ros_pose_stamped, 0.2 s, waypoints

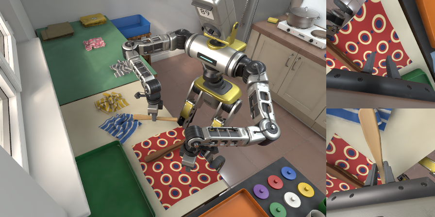R 412 -66 94, 0 0 -100, -75 -66 0, 17. L 504 254 115, -1 1 -100, 90 45 -1, 29. Base. Camera 892 493 919, -49 -50 -72, -72 70 0
right_pose: {position: {x: 0.4117, y: -0.0656, z: 0.0943}, orientation: {x: -0.910, y: 0.415, z: 0.000, w: 0.002}}
right_gripper: {position: 0.0168}
left_pose: {position: {x: 0.5035, y: 0.2538, z: 0.1153}, orientation: {x: -0.527, y: -0.850, z: 0.000, w: 0.006}}
left_gripper: {position: 0.0290}
base: {forward: 0.0000, left: 0.0000, turn_left: 0.000}

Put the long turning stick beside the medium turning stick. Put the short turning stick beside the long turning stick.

right_pose: {position: {x: 0.4122, y: -0.0508, z: 0.0943}, orientation: {x: -0.922, y: 0.387, z: 0.000, w: 0.002}}
right_gripper: {position: 0.0000}
left_pose: {position: {x: 0.5106, y: 0.2511, z: 0.1163}, orientation: {x: -0.595, y: -0.803, z: -0.001, w: 0.006}}
base: {forward: 0.0000, left: -0.0001, turn_left: 0.000}
